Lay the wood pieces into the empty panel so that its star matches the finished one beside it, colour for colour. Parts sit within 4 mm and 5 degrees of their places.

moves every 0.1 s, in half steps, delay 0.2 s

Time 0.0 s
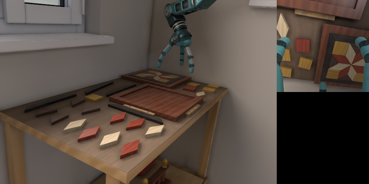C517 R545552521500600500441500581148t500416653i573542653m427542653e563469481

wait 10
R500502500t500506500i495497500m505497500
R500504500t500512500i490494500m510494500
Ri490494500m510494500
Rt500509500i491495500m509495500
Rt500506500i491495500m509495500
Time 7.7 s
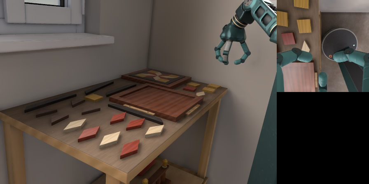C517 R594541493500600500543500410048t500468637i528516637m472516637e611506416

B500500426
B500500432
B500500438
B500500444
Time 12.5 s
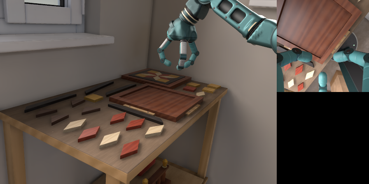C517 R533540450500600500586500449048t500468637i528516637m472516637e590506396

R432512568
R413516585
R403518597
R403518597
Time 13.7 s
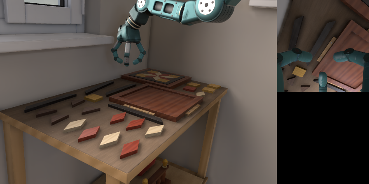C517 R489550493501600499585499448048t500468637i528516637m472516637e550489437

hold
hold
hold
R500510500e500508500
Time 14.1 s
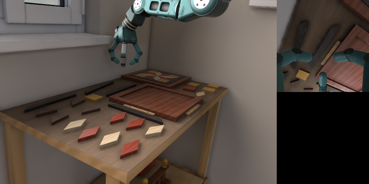C517 R486551495500600500585500448048t500468637i528516637m472516637e548487439

R500524500e499524502
R500540500e498538501
R500552500e498542501
R500552500e498540501
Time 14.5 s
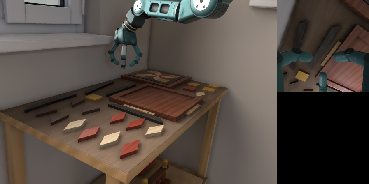C517 R486554495500600500585500448048t500468637i528516637m472516637e548489439

R500544500e499540502
R500536500e500540500
R500536500e500540500
R500538500e500540500
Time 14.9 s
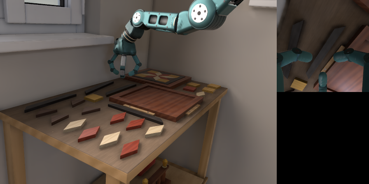C517 R486564495500600500586500448048t500468637i528516637m472516637e547497439

R500530500e500542500
Re500528500
hold
hold
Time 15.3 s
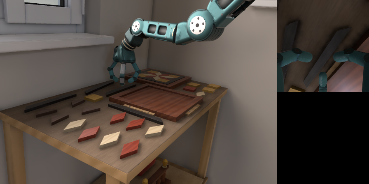C517 R486571495500600500585500448048t500468637i528516637m472516637e548506439

hold
hold
R500498492
R501496482
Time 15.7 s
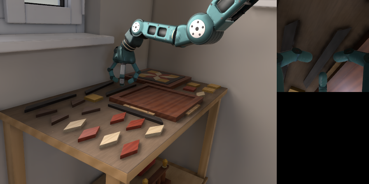C517 R486571495500600500585500448048t500468637i528516637m472516637e548507439

R501496475500502500500
R500498477
R501504484
R500508492
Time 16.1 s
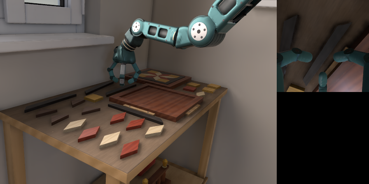C517 R486571492500600500585500448048t500468637i528516637m472516637e549509436

R499510498
R500510500
R500512500
R500512500
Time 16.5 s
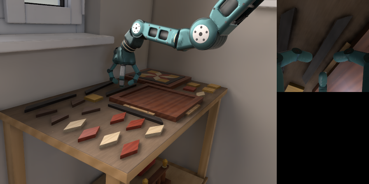C517 R487572490500600500585500447048t500468637i528516637m472516637e549510435

R500508500
R500504500
hold
hold
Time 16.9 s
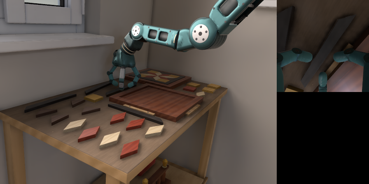C517 R486574490500600500585500447048t500468637i528516637m472516637e549510435

hold
R500502500
R500506500
R500508500
R500508500
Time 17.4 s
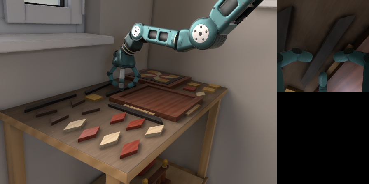C517 R486574490500600500585500447048t500468637i528516637m472516637e549510435

R500506500
R500506500
R500506500
R500508500
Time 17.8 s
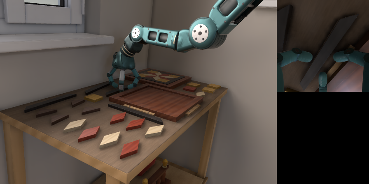C517 R486576490500600500585500447048t500468637i528516637m472516637e549510435

R500508500
R502508501
R502510499
R500500500
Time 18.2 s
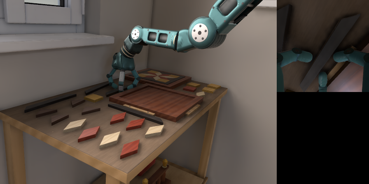C517 R486577490499600500585501447048t500468637i528516637m472516636e549509435

hold
hold
hold
R502500499
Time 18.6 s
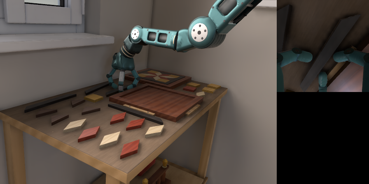C517 R486577490500600500585500447048t500468637i528516637m472516636e548509436

hold
hold
R502500499501500498500
R505500497
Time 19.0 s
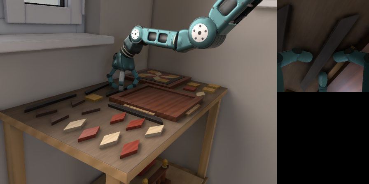C517 R486577490500600500585500447048t500468637i528516637m472516636e549509435

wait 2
Rm500500501
Rt500506500i495497500m505497500
Rt500511500i490494500m510494500
Rt500511500i490494500m510494500
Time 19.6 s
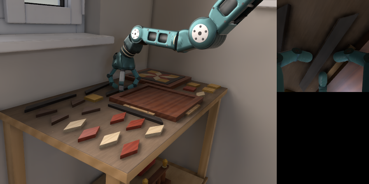C517 R487577490500600500585500447048t500468637i528516637m473516636e549510435

Rt500511500i489494500m510494500
Rt500499499i499499498m500500499
Rt500500498i498499497m503499497
Rt500501497i497498496m503498496
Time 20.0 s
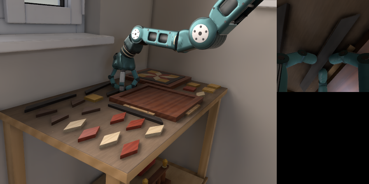C517 R487577489501600500585500447028t500477637i519511637m481511637e549510435

Rt500504498i496498498m504497498
Rt500505498m504497498
Ri496497498m504497498
Rm504497498
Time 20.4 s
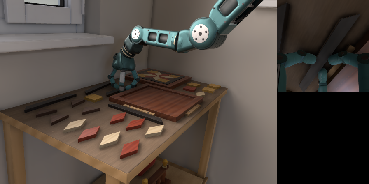C517 R487577490501600500585500447027t500476636i518510635m482510635e549510435

Rm504497498
R500498500i497497498
R500494500
R500486500
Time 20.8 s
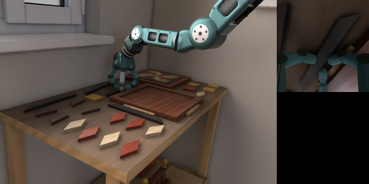C517 R487577490500600500585500447026t500476636i517510635m483510636e549510435

R500472500500498500500
R503446497498486499500t500506497i498497499m502497498
R505416491498470499500i498497499m502497498
R509404482499448502500i499497499m502497498
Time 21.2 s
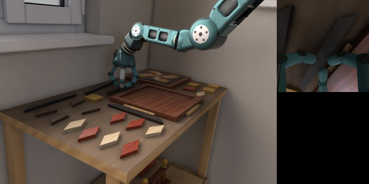C517 R487573489500600500586500448025t500476637i517510635m484509635e549510435

R512414474501426502500i499497499m502497499
R515432471508414507500i499497498m502497498
R515448471518414516500i499497498m502497498
R517464472531422524500i499497498m501496498
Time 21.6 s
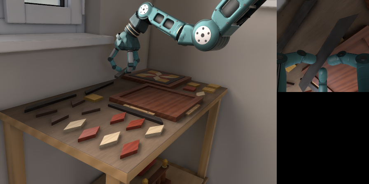C517 R489555485499600501599501487025t500476637i517510636m484509636e552511435

R516474473541428531500i499497499m501496498
R516480473551434532500i499497499m501496498
R516484473556438531500t500506496i499497499m501496498
R514488475561440526500i500497499m501496499
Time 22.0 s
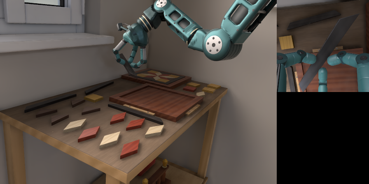C517 R491547480476595520589514543025t500476637i517510635m484510635e560517431

R514490475563440518500i500496499m501496499
R514490473566440509500i500496499m501496499
R514490473566440501500i500496499m501496498
R514492473565442490500i500496499m501496498
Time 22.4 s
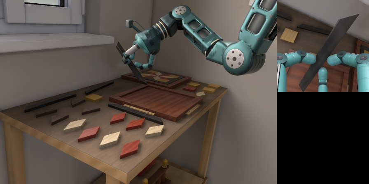C517 R494544475448575541561499579025t500476637i517510635m484510635e572523418

R514494473564442479500i500496499m500496498
R515496471564442473500i500496499m500496499
R515496471561444468500i500496499m500496499
R515498471561446464500i500496499m500496499
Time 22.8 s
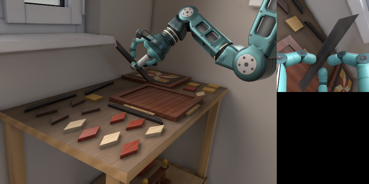C517 R497542470434559547522456587025t500476637i517510635m483510635e577525411

R513500470561446462500i500496499m500496499
R513504468561444462500i500496499m500496499
R515508469559444461500i500496499m500496499
R515510471559446461500i500496500m500496500
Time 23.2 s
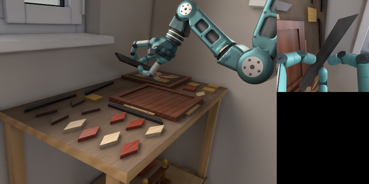C517 R500542464430556545476423559025t500476637i517510635m483510635e578526408

R515512471559446461500i500496500m500496500
R513514470559444461500i500496499m500496499
R515518471559444461500i500496499m500496499
R515524471555444460500t500507496i500496499m500496499
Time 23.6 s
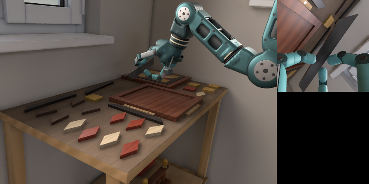C517 R503544457428556541441420507025t500476637i517510636m484510636e582526403

R515528471550442456500i500496499m500496499
R512532474542442450500i500496499m500496499
R511538476531442444500i500496499m500496499
R508538481510448436500i500496499m500496499
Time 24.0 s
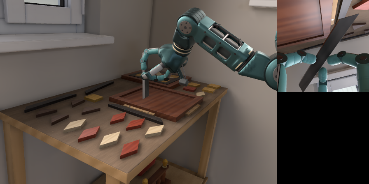C517 R506549451430563534429448452025t500476637i517510636m484510636e589527398

R502536486490454428500i500496499m500496499
R499540489476460424500i500496499m500496499
R498552491470462425500i500496499m500496499
R500554494472470438500i500496499m500496499
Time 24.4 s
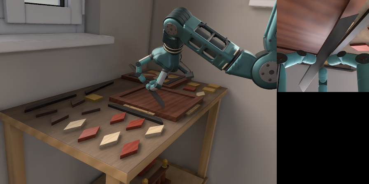C517 R508558447457589515436482425025t500476637i517510636m484510636e582527402

R499548496479480458500i500496499m500496499
R503532497487492480500i500496499m500496499
R502514499494498492500i500496499m500496499
Ri500496499m500496499
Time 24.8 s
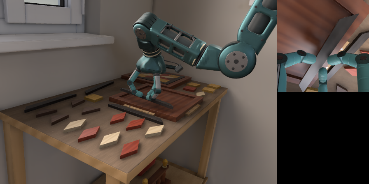C517 R508569445494600493446491416025t500476637i517510636m484510636e563523409

Ri500496499m500496499
Ri500496499m500496499
R498502499502500499500i500496499m500496499
R496502501503500497500i500496499m500496499
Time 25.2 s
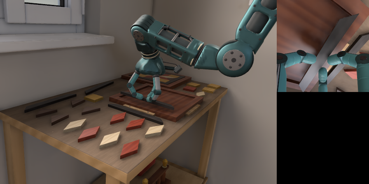C517 R509570445495600492446491416025t500476637i517510636m484510636e562523410

R494504500503500497500i500496499m500496499
R496504501i500496499m500496499
R500508500i500496499m500496499
R500512500i500496499m500496499
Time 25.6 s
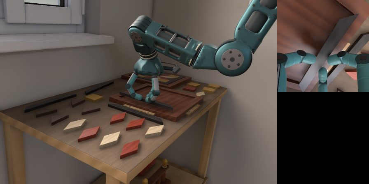C517 R508570445497600494446493416025t500476637i517510636m484510636e561522410

R502514501i500496499m500496499
R500512500i500496499m500496499
R500508500i500496499m500496499
R500506500i500496499m500496499
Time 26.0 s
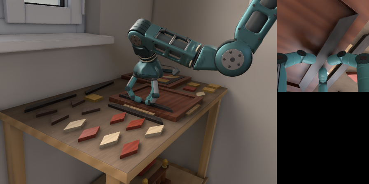C517 R508573445497600494446493416025t500476637i517510636m484510636e561522410

Ri500496499m500496499
Ri500496499m500496499
Ri500496499m500496499
Ri500496499m500496499
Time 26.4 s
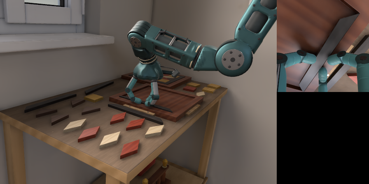C517 R508574445497600494446493416025t500476636i517510636m483510636e561522410

Rt500506496i500497499m500496499
Rt500503498i500498499m500498499
Rt500499500i501500500m499500500
hold
Rt500498500i502501500m498501500
Rt500497500i503502500m497502500
Rt500496500i504502500m496502500
Rt500496500i506504500m493504500
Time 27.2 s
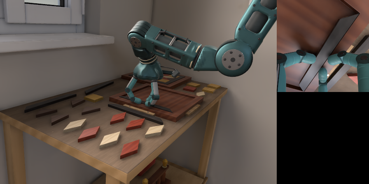C517 R508574445497600494446493416028t500475636i518510636m482510636e561522410

Rt500498500
Ri504502501m496502501
hold
R499500498
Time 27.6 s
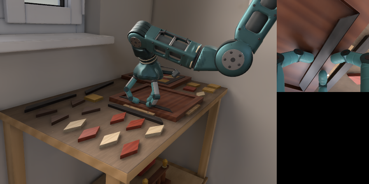C517 R508574445497600494446493416039t500471636i523513636m476514636e561522410

R495500494
R494500492m499501500
R496500493
R497502495
hold
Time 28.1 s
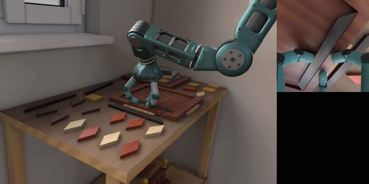C517 R507574444497600494446493416040t500471636i524514637m476514636e561522410

R500498500t500501500
R502494501
R501494502
hold
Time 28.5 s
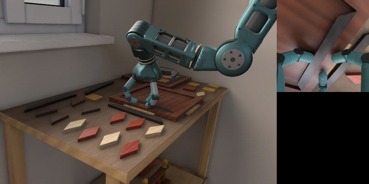C517 R507573444497600494446493416041t500470636i524514637m475514636e561522409

hold
R500498500t500499500i501501500
R500494500t500496500i504502500m497502500
R500488500
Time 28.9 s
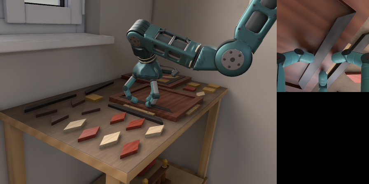C517 R507573444497600494446493416041t500471636i524514637m475514636e561522410

R498482499
R493478496502498501500
R470480487505498506500
R446484478507500510500
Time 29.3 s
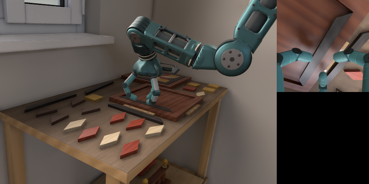C517 R507570444497600494446493416048t500468636i528516637m472516636e560522410

R420490468508500509500
R404496464508500502500
R402504463504502493500
R413510468500504485500
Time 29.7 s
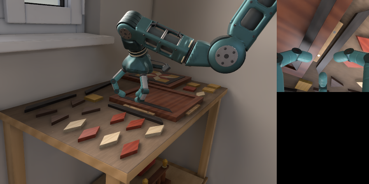C517 R495567439492600499447495415048t500467636i528516637m472516636e555520409

R440512476
R467514486499502496500
R489510495
hold
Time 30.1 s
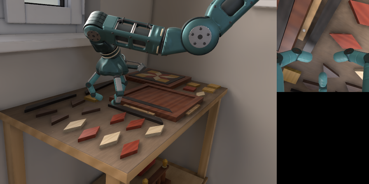C517 R479569433500600500445500416048t500467636i528516637m472516636e536510408

hold
hold
Rt500487508
Rt500481509
